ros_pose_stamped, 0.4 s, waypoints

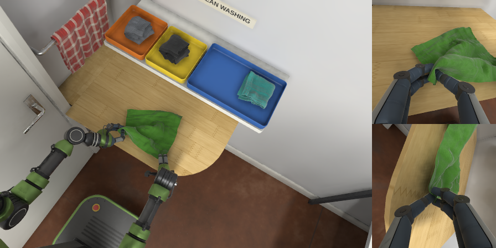R 522 -117 48, 64 45 -62, 51 36 79, 0, tips 0 -6 145, 12 4 147, -12 1 146. L 531 118 69, 77 -17 -62, -21 -98 0, 0, tips 0 4 143, 12 -7 145, -12 -7 145. Base. Camera 246 -245 1284, 37 9 -93, 50 -86 11
right_pose: {position: {x: 0.5216, y: -0.1172, z: 0.0484}, orientation: {x: 0.415, y: 0.798, z: 0.388, w: 0.201}}
right_gripper: {position: 0.0000}
right_thumb: {thumb_x: 0.0000, thumb_y: -0.0058, thumb_z: 0.1454}
right_index: {index_x: 0.0115, index_y: 0.0037, index_z: 0.1472}
right_middle: {middle_x: -0.0115, middle_y: 0.0012, middle_z: 0.1460}
left_pose: {position: {x: 0.5306, y: 0.1180, z: 0.0685}, orientation: {x: 0.894, y: -0.095, z: 0.436, w: 0.047}}
left_gripper: {position: 0.0000}
left_thumb: {thumb_x: 0.0000, thumb_y: 0.0043, thumb_z: 0.1426}
left_index: {index_x: 0.0115, index_y: -0.0071, index_z: 0.1452}
left_middle: {middle_x: -0.0115, middle_y: -0.0073, middle_z: 0.1449}
base: {forward: 0.0000, left: 0.0000, turn_left: 0.000}

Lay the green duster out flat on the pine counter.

right_pose: {position: {x: 0.5096, y: -0.1176, z: 0.0397}, orientation: {x: 0.417, y: 0.804, z: 0.376, w: 0.197}}
right_thumb: {thumb_x: 0.0000, thumb_y: 0.0110, thumb_z: 0.1369}
right_index: {index_x: 0.0115, index_y: -0.0114, index_z: 0.1397}
right_middle: {middle_x: -0.0115, middle_y: -0.0095, middle_z: 0.1406}
left_pose: {position: {x: 0.5155, y: 0.1183, z: 0.0535}, orientation: {x: 0.903, y: -0.096, z: 0.416, w: 0.046}}
left_thumb: {thumb_x: 0.0000, thumb_y: -0.0054, thumb_z: 0.1377}
left_index: {index_x: 0.0115, index_y: 0.0011, index_z: 0.1419}
left_middle: {middle_x: -0.0115, middle_y: 0.0007, middle_z: 0.1416}
base: {forward: 0.0001, left: 0.0000, turn_left: 0.000}
